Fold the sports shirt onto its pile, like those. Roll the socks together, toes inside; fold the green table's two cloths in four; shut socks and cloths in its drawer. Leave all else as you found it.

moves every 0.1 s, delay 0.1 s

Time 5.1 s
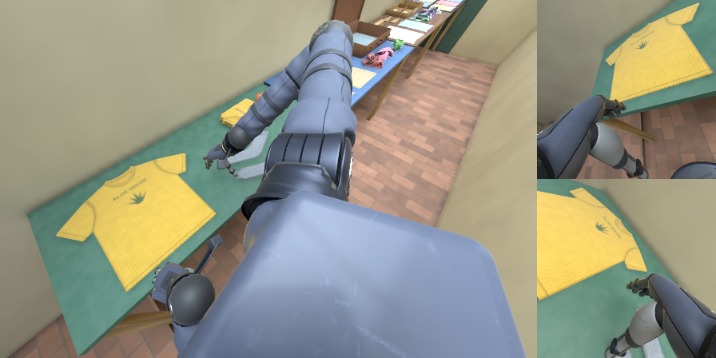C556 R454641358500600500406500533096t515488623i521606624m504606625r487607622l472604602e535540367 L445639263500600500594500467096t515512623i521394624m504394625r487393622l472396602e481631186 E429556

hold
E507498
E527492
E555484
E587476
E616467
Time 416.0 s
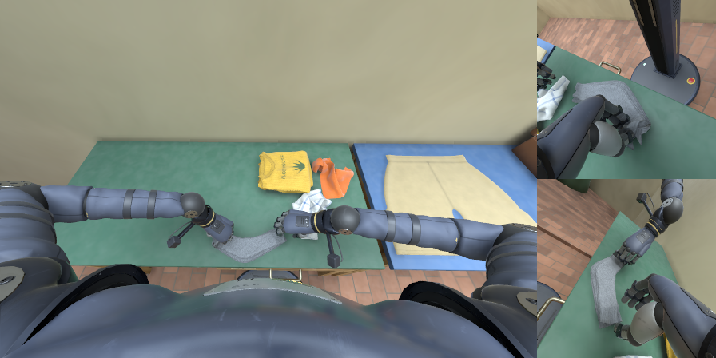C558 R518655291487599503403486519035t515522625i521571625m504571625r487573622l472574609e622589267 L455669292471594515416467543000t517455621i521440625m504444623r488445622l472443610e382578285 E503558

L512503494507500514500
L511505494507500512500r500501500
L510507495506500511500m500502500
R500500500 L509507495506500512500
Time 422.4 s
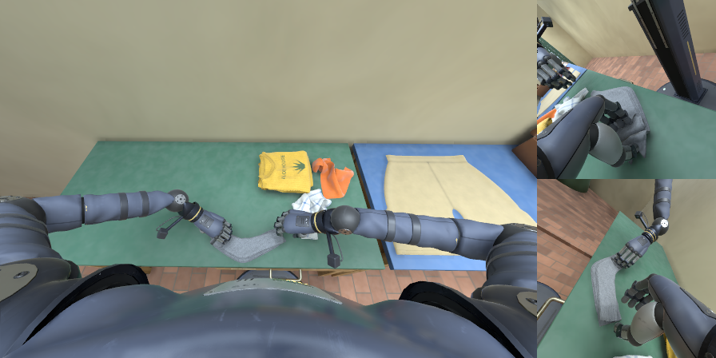C558 R518655292487599503403486519035t515522625i521571625m504571625r487573622l472574609e622589267 L453676294509599495412510546034t515477624i521429625m504427625r487429622l472426609e378580277 E503558

Lt500495499i500502500m500502500r500504500l500504500
L502501499t500501500r500501500l500501500
L502501499t500501500m501500500r500503500l500503500
L502501499t500495499i500502500m500502500r500503500l500503500
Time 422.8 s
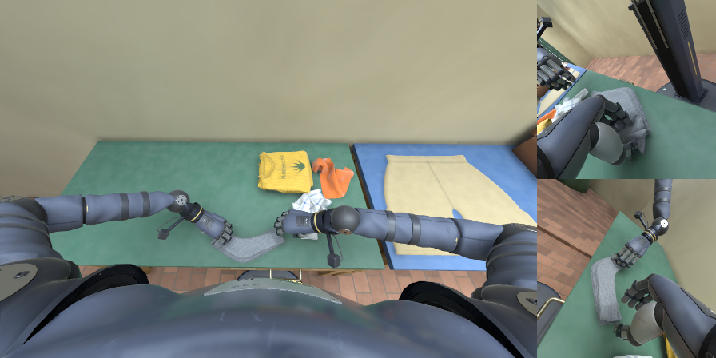C558 R518655292487599503403486519035t515522625i521571625m504571625r487573622l472574609e622589267 L454676293509599495412510546027t515473624i521432625m504430625r487433622l472431609e379580277 E503558

L502501498t500497500i500503500m500505500
L502501498t500497500i500503500r500504500l500504500
L502501499t500498501i500503501m500504501
L502501499i500503500m500505500r500504500l501505500
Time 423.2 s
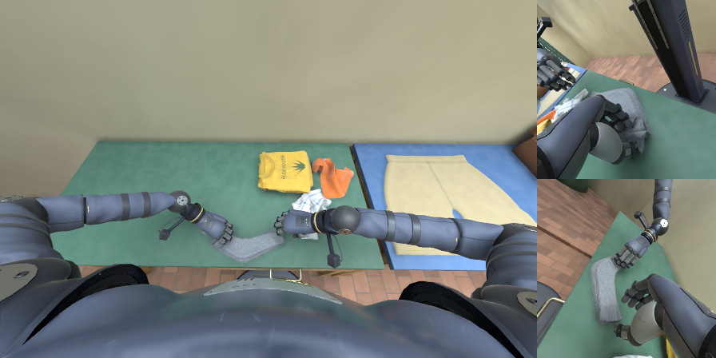C558 R518655292487599503403486519035t515522625i521571625m504571625r487573622l472574609e622589267 L454676293509599495412510546021t515471624i521436625m504434625r487437622l472435609e379581278 E503558

L501501499t500497500i500503500m500505500r500503500
L501501499t500495500i500504500m500506500r500504500l500504500
L501501499t500495500m500505500l500503500
L502501498t500495500i500503501m500505500r500505500l500505500
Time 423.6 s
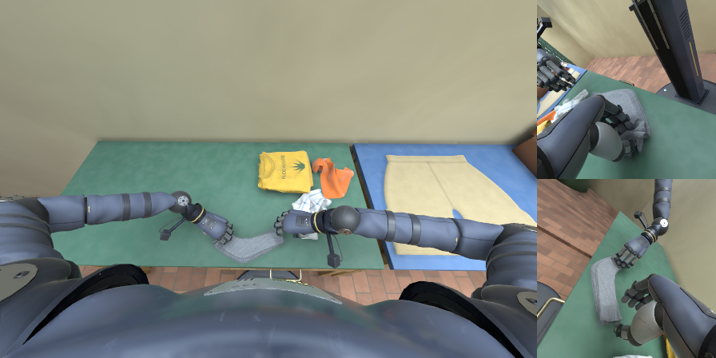C558 R518655292487599503403486519035t515522625i521571625m504571625r487573622l472574609e622589267 L455676292509599495412510546013t515468624i521440625m504439626r487441622l472440609e379581278 E503558

Lt500495500i500504501m500506500r500505500l500505500
L501502499t500494500i500505500m500506500r500506500l500505500
Lt500494500i500506500m500506500r500506500l500505500
Lt500492499i500507499m500507499r500506500l500505500
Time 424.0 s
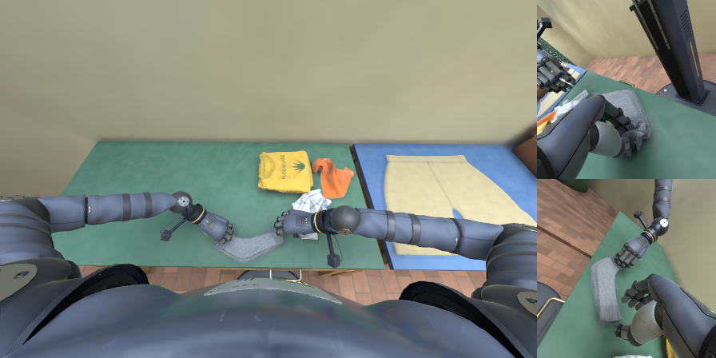C558 R518655292487599503403486519035t515522625i521571625m504571625r487573622l472574609e622589267 L456676292509599495412511546006t515465625i521444626m504445626r487447622l472445609e379581278 E503558

Lt500496499i500507499m500507499r500505500l500505500
Lt500494498
Lt501486496i499507498m501504498
Lt502477493i499510496m501505497
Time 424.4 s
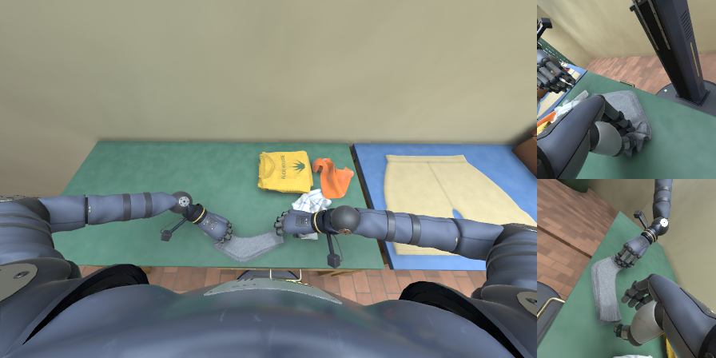C558 R518655292487599503403486519035t515522625i521571625m504571625r487573622l472574609e622589267 L456676292509599495412511546003t515466626i521448626m503448627r487452622l472451609e379581278 E503558

L499501499501500502500t503470489i499513494m501507495
L501497498502500505500t503470489i499514494
L503493498503500508500
L504490498504500509500t502472489e501489510
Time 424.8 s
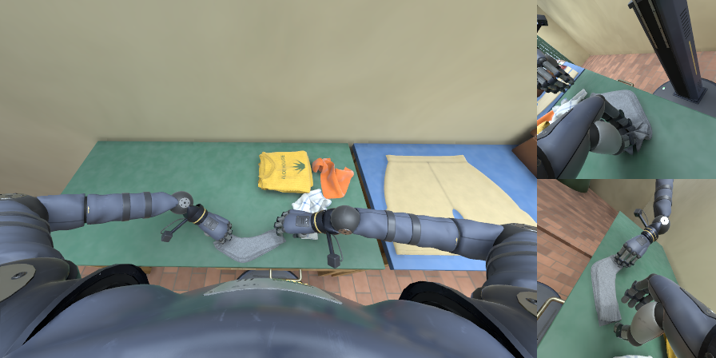C558 R518655292487599503403486519035t515522625i521571625m504571625r487573622l472574609e622589267 L456675291505600497411505546001t516463626i522446626m504448626r487453622l472451609e379580278 E503558

L506490497505500509500e502489511
L508490495506500511500
L510490494507500513500
L512490494507500514500
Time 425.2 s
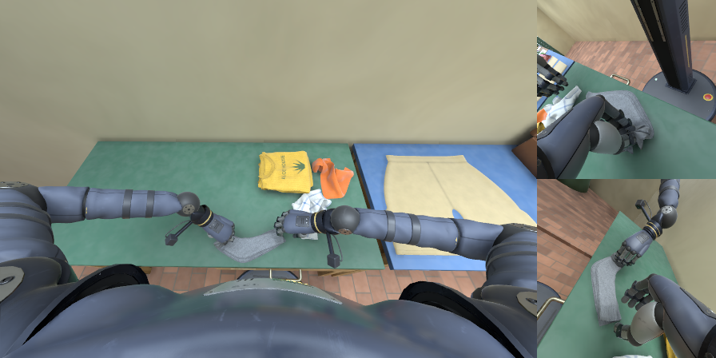C558 R518655292487599503403486519035t515522625i521571625m504571625r487573622l472574609e622589267 L459671290489599505412488546001t516463626i522446626m504448626r487453622l472451609e380577283 E503558

L512492494507500514500
L514496493507500514500
L515499492508499514500
L515499492508499515500
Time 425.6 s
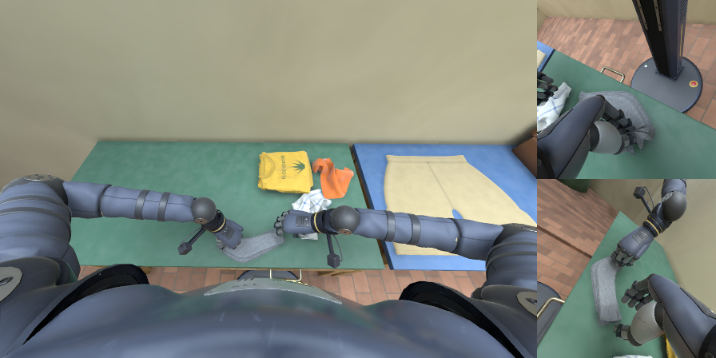C558 R518655292487599503403486519035t515522625i521571625m504571625r487573622l472574609e622589267 L463668288469594515417466543001t516463626i522446626m504448625r487453622l472451609e386580289 E503558

L515501493507500514500
L514504493506500513500
L512508493506500512500
L512508494506500512500
